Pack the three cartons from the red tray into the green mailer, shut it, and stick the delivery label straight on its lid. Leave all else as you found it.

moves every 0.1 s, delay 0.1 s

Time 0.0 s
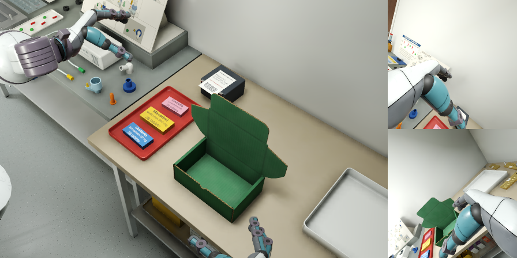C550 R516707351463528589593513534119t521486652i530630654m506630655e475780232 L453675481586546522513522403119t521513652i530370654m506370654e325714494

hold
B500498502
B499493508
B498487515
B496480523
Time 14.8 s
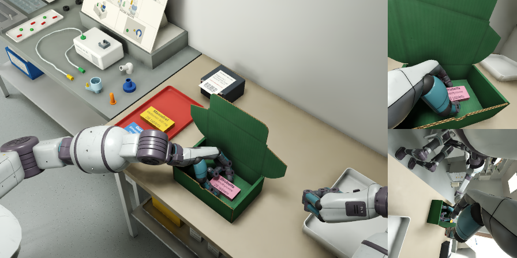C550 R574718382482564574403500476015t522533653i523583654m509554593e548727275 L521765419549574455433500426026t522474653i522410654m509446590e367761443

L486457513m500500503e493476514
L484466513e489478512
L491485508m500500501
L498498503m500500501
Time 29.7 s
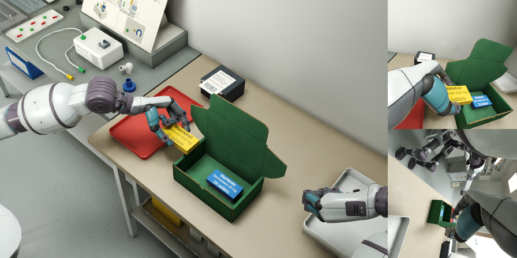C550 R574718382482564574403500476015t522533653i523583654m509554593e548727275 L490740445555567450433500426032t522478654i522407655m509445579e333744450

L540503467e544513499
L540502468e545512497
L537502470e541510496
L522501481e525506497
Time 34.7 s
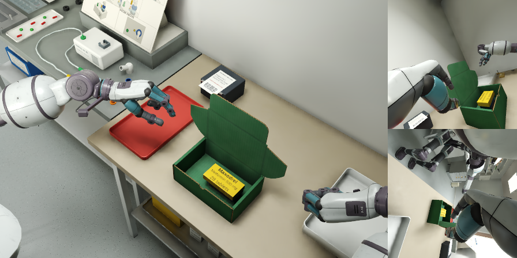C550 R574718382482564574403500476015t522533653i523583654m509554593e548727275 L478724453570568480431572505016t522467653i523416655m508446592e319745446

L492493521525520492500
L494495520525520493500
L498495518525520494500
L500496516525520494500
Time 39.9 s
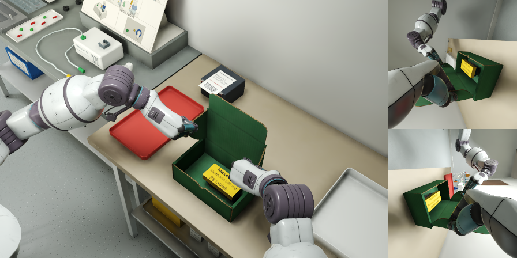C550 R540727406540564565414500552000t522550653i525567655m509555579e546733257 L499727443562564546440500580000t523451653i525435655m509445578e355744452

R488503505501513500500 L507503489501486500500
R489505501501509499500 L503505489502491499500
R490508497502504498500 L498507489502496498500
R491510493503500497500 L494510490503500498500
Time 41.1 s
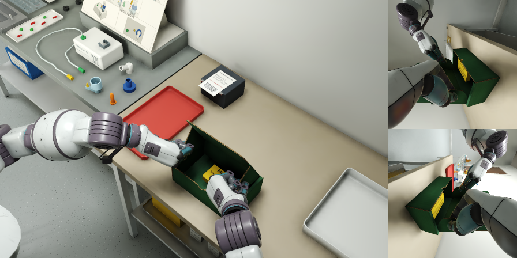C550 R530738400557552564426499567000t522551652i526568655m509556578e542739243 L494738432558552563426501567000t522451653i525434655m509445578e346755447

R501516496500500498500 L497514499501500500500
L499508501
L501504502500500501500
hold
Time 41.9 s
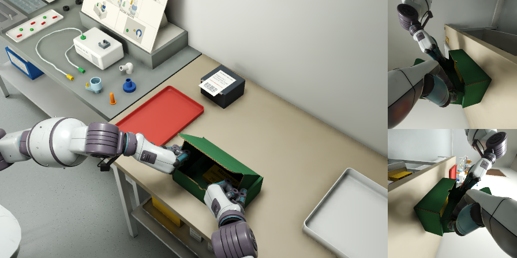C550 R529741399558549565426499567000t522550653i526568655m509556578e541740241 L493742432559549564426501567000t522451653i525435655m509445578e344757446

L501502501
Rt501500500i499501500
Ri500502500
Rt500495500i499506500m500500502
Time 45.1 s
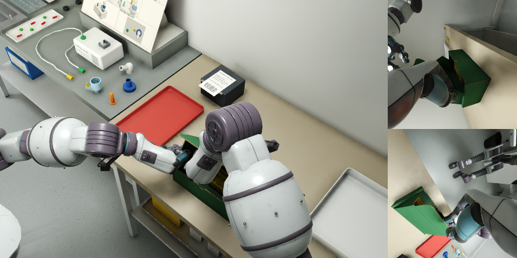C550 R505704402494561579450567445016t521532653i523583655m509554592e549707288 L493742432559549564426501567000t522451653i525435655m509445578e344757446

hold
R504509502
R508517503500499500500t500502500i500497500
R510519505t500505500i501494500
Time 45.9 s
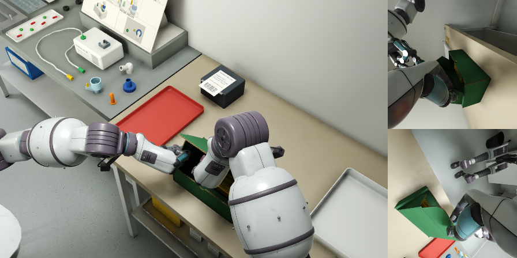C550 R510714406493561579451567444007t522538653i524577655m509554592e549713287 L493742432559549564426501567000t522451653i525434655m509445578e344757445

R501505501502500499500t500504500
R499502499502500498500t500504500i501494500
R499502498502500497500t499504500i500494500
R499503499503500497500t499499500i500494500
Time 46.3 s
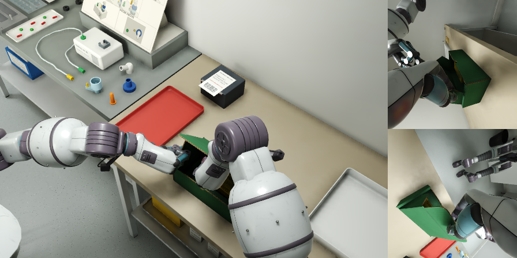C550 R510715406494559581452569446001t522541653i525570655m509554592e549714286 L493742432559549564426501567000t522451653i525435655m509445578e344757445

R499503499t500503499i500496498
R499502499501500499500t501511496i502489495m500500498
Rt502522493i503482491m500499496
Rt503528490i504478489
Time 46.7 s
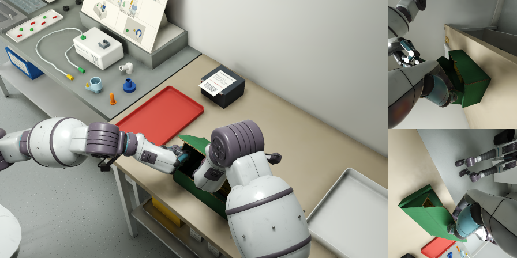C550 R509716406496557582454572448000t521544652i526562653m509554590e549714284 L493742432559549564426501567000t522451653i525435655m509445578e344757445

Rt503526490m500500496
Ri504478489m500500496
Rt503525490m500500496 Lt502477491i505528488
Rm500500496 Lt501490497i502512496
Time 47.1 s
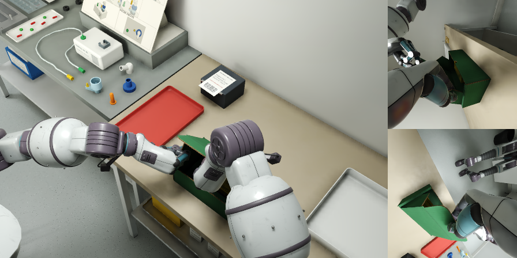C550 R509716406496557582454572448000t522546652i527562653m509554585e549714284 L493742432559549564426501567000t522451653i525434655m509445578e344757445

Rm500500496 Lt500501500i500499500
L500502502
Rm500501497 Lt500501500
Li500500499
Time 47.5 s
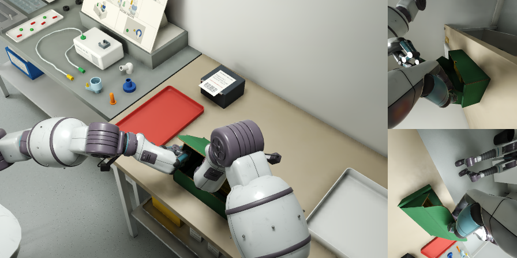C550 R509716406496557582454572448000t522546652i527562653m509554582e549714284 L493742432558550564426500567000t522453653i525432656m509445578e344757445

Lt500502500i500499500
Rm500501498 Lt500507500i499494499m500501503
Lt500509500i499489499m500501506
Lt500510500i499489499m500500506
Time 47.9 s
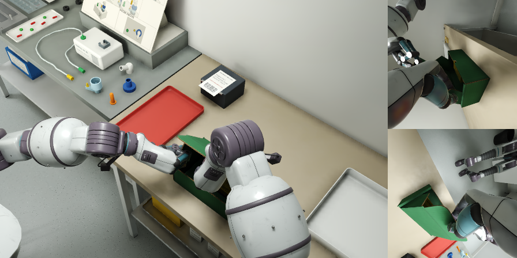C550 R509716406496557582454572448000t522546652i527562653m509556579e549714284 L493743432558550564426500567000t521457653i524429655m509445580e344757446

Lt500505500i499493500m500500504
Li499498500m500502506
hold
Li500501500m500501505
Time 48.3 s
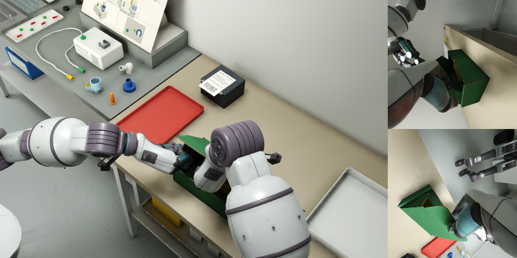C550 R509716406496557582454572448000t522546652i527562653m509556578e549714284 L493743432558550564426500567010t521464653i523420655m509447588e344757446

hold
Lm500499502
L499499499m500499502
L493494493m500499502
L485489487
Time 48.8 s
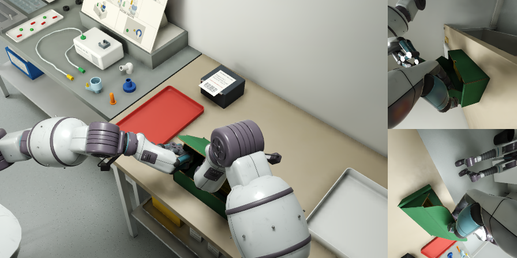C550 R509716406496557582454572448000t522546652i527562653m509556578e549714284 L492742432558550564426500567010t521464653i523421655m509447592e343756446

L479486486
L476486490499500501500
L471489505498500502500
L465493522497499503500
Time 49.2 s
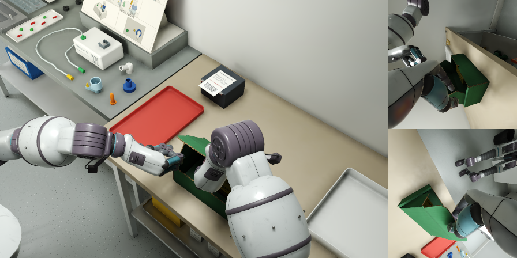C550 R509716406496557582454572448000t522546652i527562653m509556578e549714284 L484737427558550564426500567010t521464653i523421655m509446593e339754447

L467495532495499504500
L474496534493500505500t500502500i500498500
L492496535491500508500t500505500i499495500
L510497536489500510500t500508500i499492500
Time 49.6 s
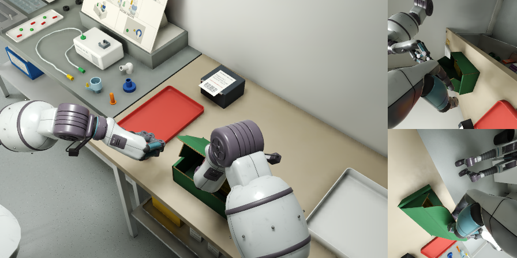C550 R509716406496557582454572448000t522546652i527562653m509556578e549714284 L471735438555558561425501567010t521464653i523420655m509446593e322743448

L524497536488500511500t500510500i499490500
L530498536487499512500t500511500i499489500
L532497535487499512500t500511500i499489500
L533497534487500512500t500512500i499489500
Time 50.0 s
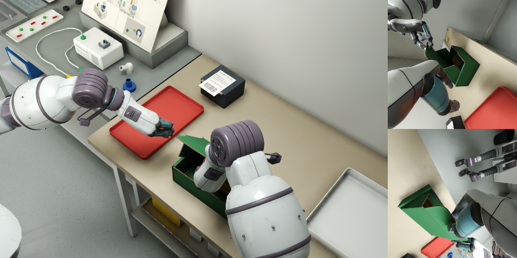C550 R509716406496557582454572448000t522546652i527562653m509556578e549714284 L480734455542578547425500566029t521476653i522407655m509446593e342738454

L535499528487500511500t500512500i500489500
L538501521487499511500t500512500i500489500
L541503510488499511500t500510500i500490500
L543504499489499510500
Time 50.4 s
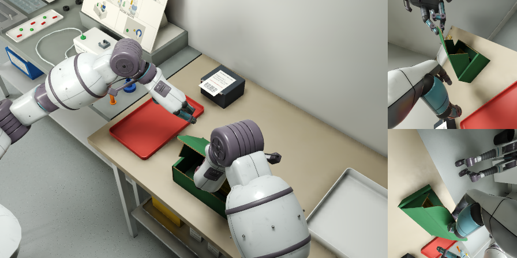C550 R509716406496557582454572448000t522546652i527562653m509556578e549714284 L493735465529590532425501567048t521489653i521395655m509446593e361734455

Rt504525490 L545507489490500510500
L546509482491500509500e555488490
L544511475493499507500e547492488
L540512470495499504500e539499487
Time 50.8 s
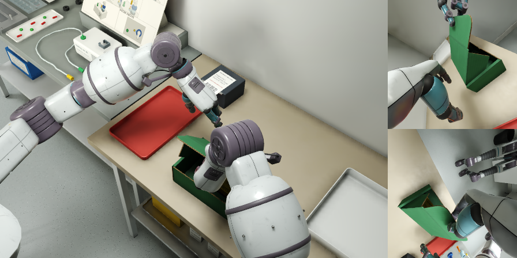C550 R509716406496557582454572448000t522546652i527562653m509556578e549714284 L514738459513598515425500567057t521495653i521389655m509446593e391728451

L534514468497500502500e531504488
L529515469499500501500e524506489
L518516475e513508492
L507517483500500500500
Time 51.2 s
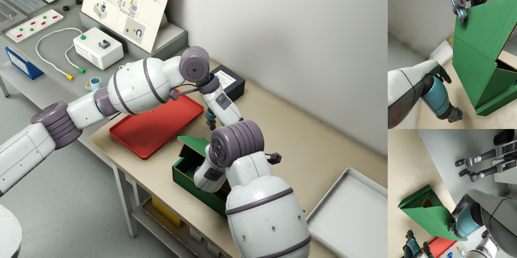C550 R509716406496557582454572448000t522546652i527562653m509556578e549714284 L526743447509599511425500566057t521495653i521389655m509446593e401729447

L499519490
L497518493
L497512495
hold
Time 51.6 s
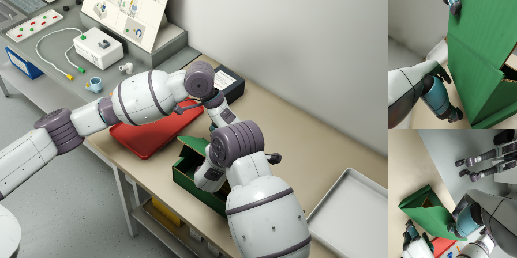C550 R509716406496557582454572448000t522546652i527562653m509556578e549714284 L527752441509599511425499566057t521495653i521389655m509446593e400734445

hold
R501502501506499495500 L499501501499499500500
R502505502511498490500 L498502501
R501507500514498488500e502507476 L498502500500499500500
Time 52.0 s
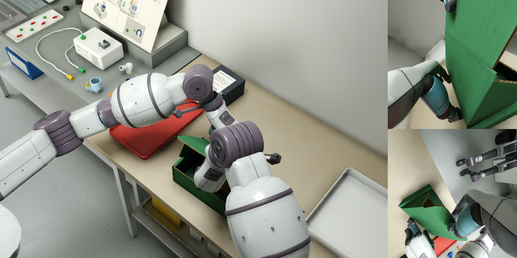C550 R510716406497554584456575450000t522546652i527562653m509556578e549715282 L527752441509599510425500566057t521495653i521389655m509446593e400735445

R500509499515499487500 L498502499500498500500
R500511499515500487500 L499502500500499500500t501500500
R501513500515500488500 Li502501500
R501516500515500488500 Li502502500
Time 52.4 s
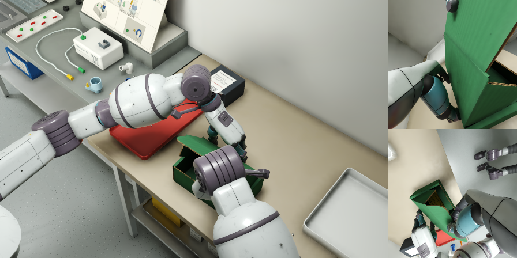C550 R509717406504535593472590467000t522545652i526562653m509556578e550718272 L526752441509599510423500564058t519495653i520388654m509446593e399736445

R501518501514500487500 L500502499t503501500
R502521502513500488500
R502523503513500489500 Li503502501
R503523505510500492500 Lt503501500
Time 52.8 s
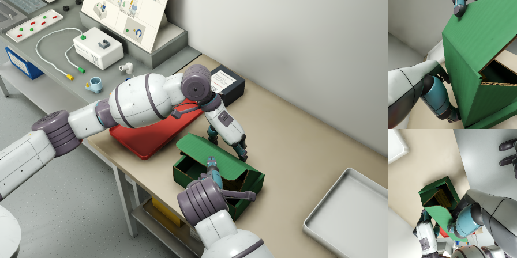C550 R509724406508511599491599489000t522545652i527562653m509556578e548728260 L526752441509599510423500564057t520495653i520389654m509446593e399736445

R505521506507500494500 Lt503501500
R507517509506500495500 Lt503501500
R508513511505500495500t505519493i502483492 Li503501500
R506510507t502506498i500494497
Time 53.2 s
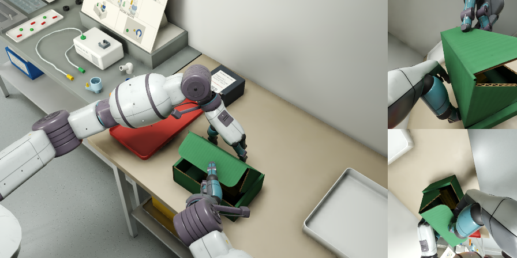C550 R511730408508499600500600501000t520546652i527563653m509556578e546734256 L526752441509599510423501564058t521496653i521389655m509446593e399736445

R502508503498501500500t501500500i499500500
R500508501496501502500t501500500i499500500 Lt503500501
R499507501496500503500t502501500i500501500 Li502501501
R499506500496500503500t502502499
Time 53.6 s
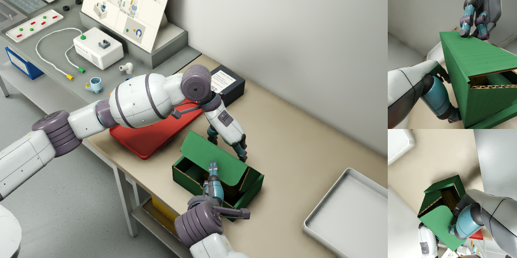C550 R512732409509499600501600501000t519541653i526564654m509556578e545734256 L526752441509599510423501564058t521496653i522389654m509446593e399736445

R499506499496500503500t502503499i500501499
R499506500496500503500t502500499i499506500m500500502 Lt502501500i501502500
R499506500495500503500t503496500i498515501m500499507 Lt501496500i500506500m500500499
R499506500495500504500t503492500i497519501m500498509 Lt500491500i500511500m500500496
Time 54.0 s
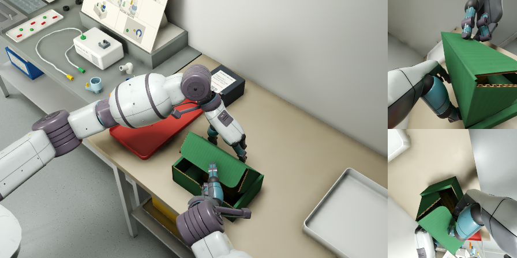C550 R511734408508504600497600497003t519538653i526567653m509556579e546734257 L526752441509599510423501564058t522496654i522389655m509446593e399735445

R499506499495500505500t503494500i498512501m500498509 Lt500487500i500513500
R499505499494500505500t503496500m500500507 Lt501491500i501506501m500500496
R498505499494500505500t503498500i499502501m500500503 Lt501498500i501500501m500500496
R498506498493500506500t503496499i499505500m500500503 Lt501504500i501496500m500500496
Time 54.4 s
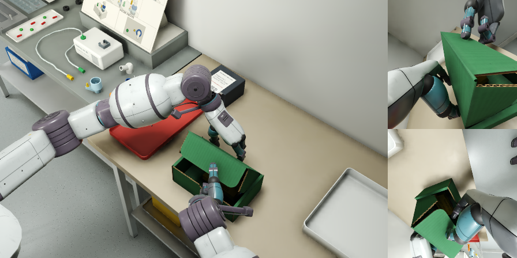C550 R511737407508512599490599489022t521526653i523584655m509554590e546732259 L526752441509599510423501564043t521486654i521398655m509446588e399736445

R498506497491500507500t503496499i499506500m500500502 Lt500505500i500496500m500500496
R498505498491500507500 Lt500505500i500496500m500499497
R498505498491500507500 Lt500504500i500496500m500499500
R499504498489500509500t502505500 Lt501504500m500500502
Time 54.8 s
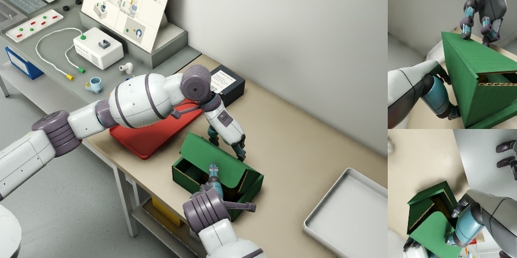C550 R509739406506522597482596479033t521518652i522589655m509554592e547731261 L526753441509599510423501564049t521490654i521394655m509446584e399736445

R499502498488500510500t502507500 Li501497500m500500504
R498500499488500510500t503509501
R499500499489500509500t503510501 Li501497500m500500503
R500500500493500506500t503509500 Lm500500503
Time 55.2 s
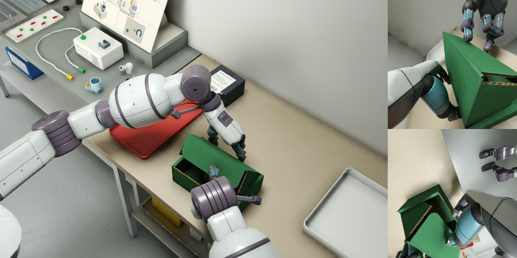C550 R508740405503537593470589465032t521519653i522590655m509554593e548729266 L526753441509599510423501564053t521492654i521393655m509445587e399736445

Rt503507500 Lt500502500
hold
Lm500500501
L500502499501500500500t501500500
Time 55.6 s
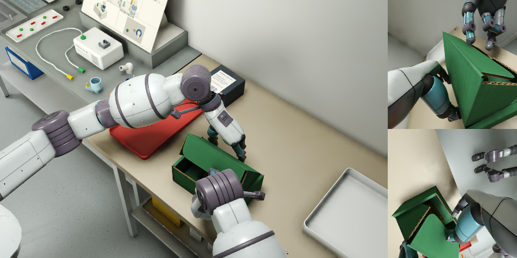C550 R508740404501542591466585460026t522526653i522590655m509554593e548728268 L526753441509599510423501564055t521494654i521392655m509445590e399736445

R500501501498500501500 L499501499507500496500t501499500i501500500m500500499
R500500502496500502500t502501500 L499500499512500491500t501497500i501502500m500500497
R500499503496500503500 L498500499514500489500m500500496
Rt502500500 L497500500514500488500t500499500i501500500e476508505
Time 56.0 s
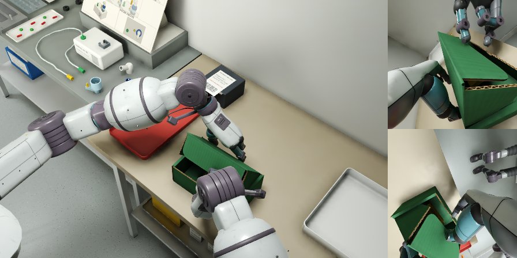C550 R508740404500545589465584458025t522527653i522590655m509554593e548727270 L526752441518596521423500564053t521492654i521392655m509445588e395737446

R501501502498500501500 L498500499514500488500t500501500i500499500
R501502502t501499500 L498500498514500489500m500500501
R500504502t501498500 L498501498513500490500i500499500
R500506501 L499502498512500490500t501501500i500499500m500500502
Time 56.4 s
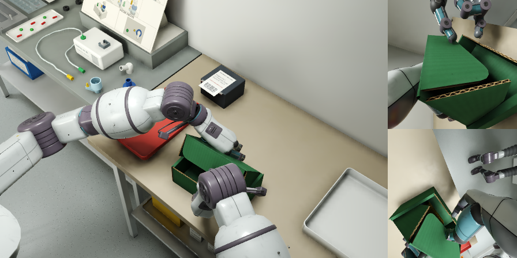C550 R508740405499547588464582456023t522528653i522590655m509554593e548727271 L526751442532586540423500563054t521493654i521392655m509445587e386741448

R500510500t501495500 L499502498512500490500t501501500i500498500m500500502
R499512499t501493500 L499503498511500491500
R499513498 L499503497510501491500t501501500m500500502
R499513498t500492501 L499503498511500491500
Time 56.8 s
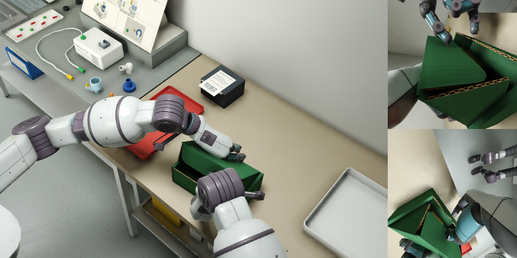C550 R507745404499547588464582456024t522527652i522590655m509554593e547729269 L526750442543574552423500564055t521493654i521390655m509445589e379745448

R499512498t500492501 L499503499511500491500t500499500i500501500
R498511498e500501495 L499504499510500491500t500498500i500503500m500500498
R497510497t501493501 L500504498510500491500m500500497
R497509496t500493501 L500504499510500491500m500500496
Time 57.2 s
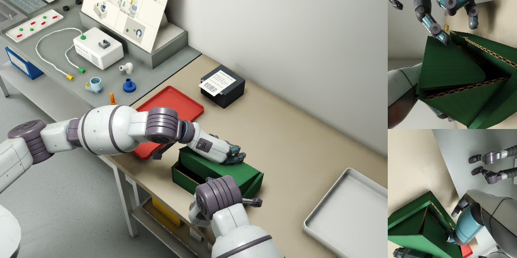C550 R506750403499547588464582456027t522525653i522590655m509554593e547731268 L526750442549563560423500563054t521493654i521392655m509445589e376748448

R496508495 L500503499511500491500t501500500i501499500m500500498
R496508495 L499503499510500491500t501501500
L499504499507500494500i500498500m500500502
L500503500
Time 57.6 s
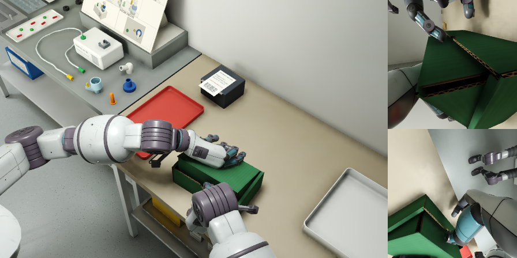C550 R504753400499547588463582456029t521523653i522590655m509554593e547732265 L526749441555550567423500563054t521493653i522392655m509445587e372753446

R501500501 Lm500500502
Rt500496501 Lt500501500i500499500m500500502
hold
Rt500497501
R499496495 L500497495499500500500m500500501
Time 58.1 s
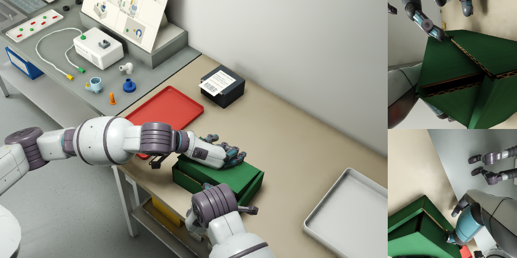C550 R504753400499547588463582456029t522523654i522590655m509554593e547732264 L526749442555548568423500563055t521494653i521391655m509445590e372754446

R497490487 L500488488495498503500t501501500
R504486481t500498500 L499481482493497505500t501502500i500498500m500500503
R515486479t500503499 L498478481492496506500
R524488480t500505499 L492480477492497506500e514484504
